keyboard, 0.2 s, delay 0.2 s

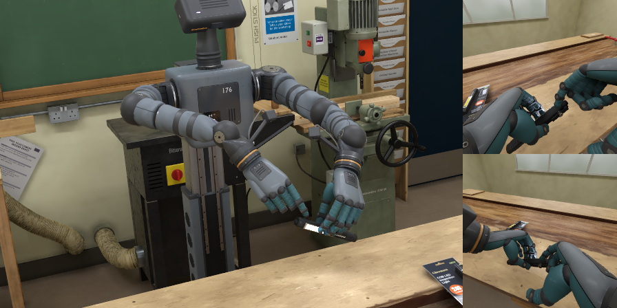R 102 570 1379, 49 84 23, 35 4 -94, 42, tips 15 8 124, 15 86 125, 6 44 74, -10 40 66, -22 39 60. L 155 612 1352, -52 85 -10, -22 -2 98, 14, tips 15 -28 124, 20 -58 125, 4 -57 125, -13 -55 122, -27 -54 109. Camera 710, -2 30 95, 100 7 0

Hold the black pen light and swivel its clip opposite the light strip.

R> a3 f3 w3 x1 L> x14 index 0 -1 1
